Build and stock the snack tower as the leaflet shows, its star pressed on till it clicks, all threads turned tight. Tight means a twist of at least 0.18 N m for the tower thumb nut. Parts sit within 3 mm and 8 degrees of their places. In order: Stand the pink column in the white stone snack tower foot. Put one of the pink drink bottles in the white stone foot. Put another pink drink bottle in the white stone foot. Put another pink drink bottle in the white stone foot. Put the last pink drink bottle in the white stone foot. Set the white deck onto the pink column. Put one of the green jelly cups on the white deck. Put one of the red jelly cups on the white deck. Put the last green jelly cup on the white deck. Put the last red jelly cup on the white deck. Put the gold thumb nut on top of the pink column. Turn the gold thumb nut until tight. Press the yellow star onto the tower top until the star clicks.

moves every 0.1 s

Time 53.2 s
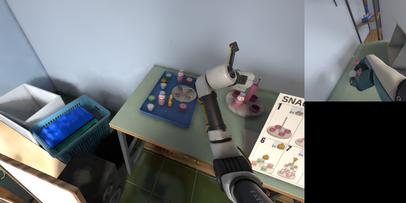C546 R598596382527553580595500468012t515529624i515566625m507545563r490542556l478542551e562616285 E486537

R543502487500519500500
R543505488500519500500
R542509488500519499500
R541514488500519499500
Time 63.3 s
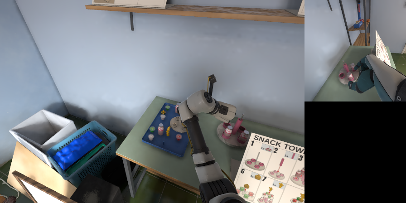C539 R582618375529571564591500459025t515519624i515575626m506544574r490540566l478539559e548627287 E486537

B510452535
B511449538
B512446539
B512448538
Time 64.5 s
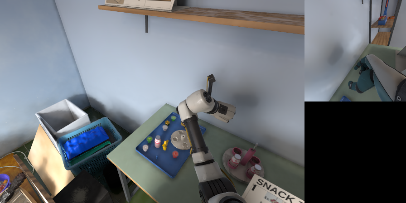C539 R582618376529571564591500459025t515519624i515575626m506544574r490540566l478539559e548626288 E486537

hold
hold
hold
hold
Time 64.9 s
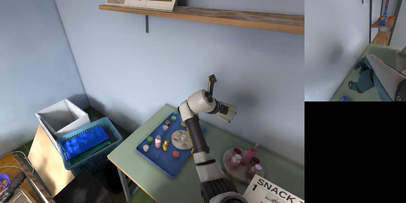C539 R583618377529571564591500459025t515519624i515575626m506544574r490540566l478539559e549626288 E486537

hold
R496494502500496500500
R495492507500491500500
R493499512500486500500
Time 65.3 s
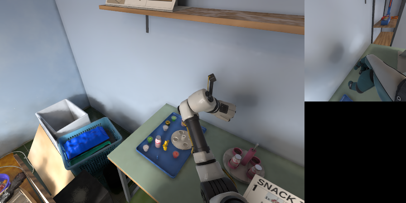C539 R582617378525571566593500465025t515519624i515575626m506544574r490540566l478539559e550626288 E486537

R490509516499483500500
R488517518499481500500
R488520518500481500500
R488521517500481500500
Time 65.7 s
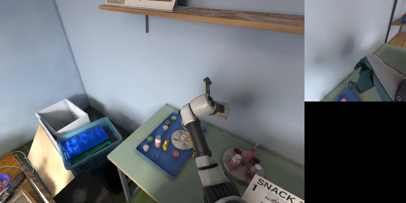C539 R576624386507572569600500490025t515519624i515575626m506544574r490540566l478539559e551628285 E486537

R489521516500481500500
R490521516500480500500
R490522516500480500500
R489522516500481500500
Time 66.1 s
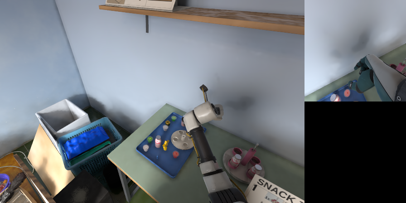C539 R571634394488573568598500518025t515519624i515575626m506544574r490540566l478539559e555629282 E486537

R489523517499481500500
R489522517499481500500
R490521516500481500500
R489522516500481500500
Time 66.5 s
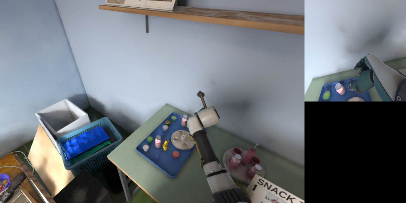C539 R566644401470574561590500545025t515519624i515575626m506544574r490540566l478539559e558629282 E486537

R489522516500481500500
R489521516500481499500
R489521516500481499500
R489519514500483500500
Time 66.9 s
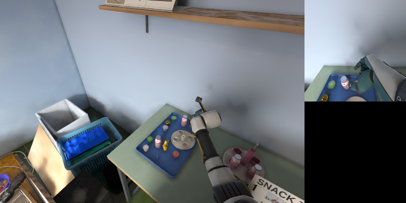C539 R561655408455574549574500568025t515519624i515575626m506544574r490540566l478539559e558626286 E486537

R490515511500486500500
R494508506500492500500
R497501501
hold
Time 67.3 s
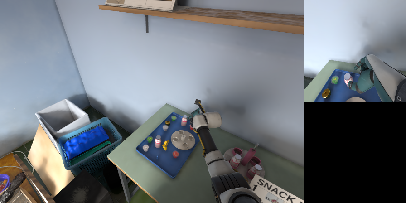C539 R558659411448574543564500577025t515519624i515575626m506544574r490540566l478539559e557623290 E486537

hold
hold
hold
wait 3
R500497498
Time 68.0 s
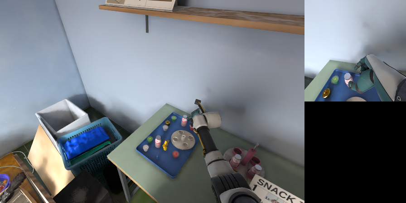C539 R558659411448574543564500577025t515519624i515575626m506544574r490540566l478539559e557623290 E486537

hold
R500497499
hold
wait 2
R494508504
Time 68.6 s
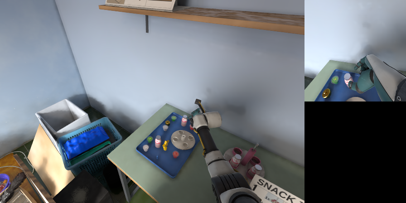C539 R558659411449574543564500576025t515519624i515575626m506544574r490540566l478539559e558623290 E486537

R488518510
R485521512
R487516510
R491509505
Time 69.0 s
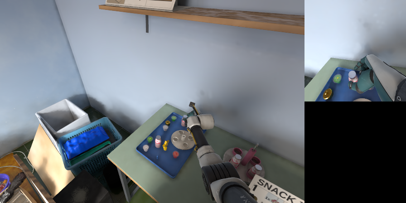C539 R553668416448574543564501577025t515519624i515575626m506544574r490540566l478539559e551619297 E486537

hold
hold
hold
hold
hold
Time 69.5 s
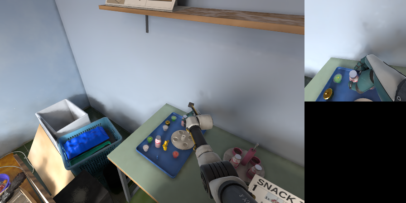C539 R552668416448574543564500577025t515519624i515575626m506544574r490540566l478539559e550618298 E486537

Rt500505500i500494500
hold
Rt500505500i500494500
Rt500504500i500494500
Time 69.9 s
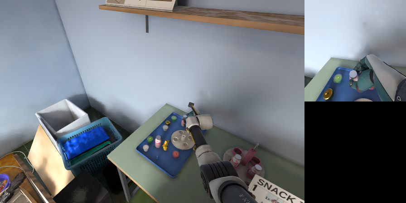C539 R552668416449574543564500577018t515524624i515569626m506544574r490540566l478539559e550618298 E486537

Rt500504500i500494500
Ri500494500
Rt499500500i500497499
Rt500505499i501493498m500500499
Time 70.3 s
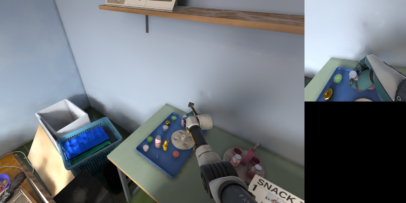C539 R552668416449574543564500577015t515525625i515566626m506544574r490540566l478539559e550618298 E486537

Rt501511497i502489496m500500497r500500497l501500498
Rt501514496i502487496
R500491499500499500500m500500497r500500497l501500497
R501477499500497500500t501513497m500500497r500500497
